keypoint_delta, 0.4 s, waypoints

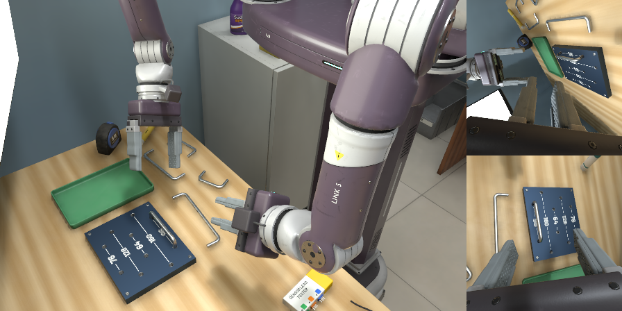R -157 554 633, 0 79 -61, -72 -42 -55, 80. L -18 535 485, -63 44 64, -22 69 -69, 24. Camera 700, 0 65 76, 100 0 0

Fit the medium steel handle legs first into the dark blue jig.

R500496501500499501500500501 L500500500500500500500500500
